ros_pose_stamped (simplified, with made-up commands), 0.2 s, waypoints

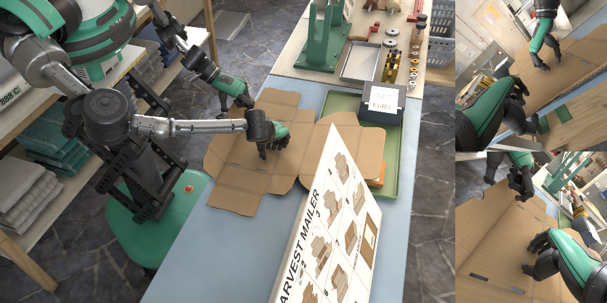R 544 -42 17, 0 0 -100, 6 100 0, 29, tips 16 24 124, 21 67 124, 4 69 124, -13 71 122, -27 73 109. L 419 61 40, 22 -2 -98, -98 1 -22, 26, tips 17 -18 107, 16 -75 108, 6 -44 74, -10 -40 66, -22 -39 60. Base. Camera 778 -721 784, -32 61 -73, 92 39 -9
right_pose: {position: {x: 0.5442, y: -0.0415, z: 0.0167}, orientation: {x: 0.029, y: 1.000, z: 0.000, w: 0.002}}
right_gripper: {position: 0.0287}
right_thumb: {thumb_x: 0.0161, thumb_y: 0.0244, thumb_z: 0.1235}
right_index: {index_x: 0.0209, index_y: 0.0674, index_z: 0.1244}
right_middle: {middle_x: 0.0042, middle_y: 0.0688, middle_z: 0.1245}
right_ring: {ring_x: -0.0129, ring_y: 0.0713, ring_z: 0.1217}
right_little: {little_x: -0.0274, little_y: 0.0731, little_z: 0.1092}
left_pose: {position: {x: 0.4191, y: 0.0615, z: 0.0400}, orientation: {x: -0.697, y: 0.708, z: -0.084, w: 0.073}}
left_gripper: {position: 0.0265}
left_thumb: {thumb_x: 0.0171, thumb_y: -0.0176, thumb_z: 0.1073}
left_index: {index_x: 0.0164, index_y: -0.0746, index_z: 0.1076}
left_middle: {middle_x: 0.0063, middle_y: -0.0437, middle_z: 0.0741}
left_ring: {ring_x: -0.0096, ring_y: -0.0403, ring_z: 0.0658}
left_little: {little_x: -0.0217, little_y: -0.0386, little_z: 0.0600}
base: {forward: 0.0000, left: 0.0000, turn_left: 0.000}

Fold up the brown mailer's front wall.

right_pose: {position: {x: 0.5425, y: -0.0439, z: -0.0006}, orientation: {x: 0.027, y: 1.000, z: 0.000, w: -0.001}}
right_gripper: {position: 0.0259}
right_thumb: {thumb_x: 0.0151, thumb_y: 0.0285, thumb_z: 0.1230}
right_index: {index_x: 0.0210, index_y: 0.0680, index_z: 0.1250}
right_middle: {middle_x: 0.0042, middle_y: 0.0685, middle_z: 0.1245}
right_ring: {ring_x: -0.0130, ring_y: 0.0712, ring_z: 0.1218}
right_little: {little_x: -0.0273, little_y: 0.0730, little_z: 0.1092}
left_pose: {position: {x: 0.4455, y: 0.0633, z: 0.0540}, orientation: {x: -0.712, y: 0.695, z: -0.071, w: 0.069}}
left_gripper: {position: 0.0240}
left_thumb: {thumb_x: 0.0161, thumb_y: -0.0202, thumb_z: 0.1055}
left_index: {index_x: 0.0162, index_y: -0.0749, index_z: 0.1082}
left_middle: {middle_x: 0.0063, middle_y: -0.0432, middle_z: 0.0742}
left_ring: {ring_x: -0.0096, ring_y: -0.0403, ring_z: 0.0659}
left_little: {little_x: -0.0216, little_y: -0.0386, little_z: 0.0601}
base: {forward: 0.0001, left: 0.0000, turn_left: 0.000}
